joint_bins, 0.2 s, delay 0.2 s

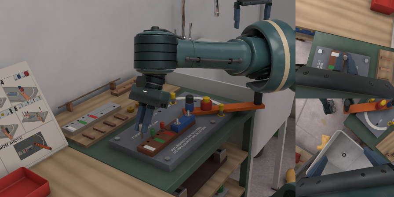R joints 116 8 -95 71 114 -97 63, 480 1 265, 0 0 -100, 0 100 0, 110. L joints 51 113 -68 132 77 -93 -29, 183 513 75, -28 37 -89, 80 60 0, 12. Torso joints 363. Base. Camera -681 700 581, 88 -21 -42, -26 -97 -5

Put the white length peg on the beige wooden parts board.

128 128 128 128 128 128 128 255 126 99 143 112 123 117 108 0 128 128 128 128
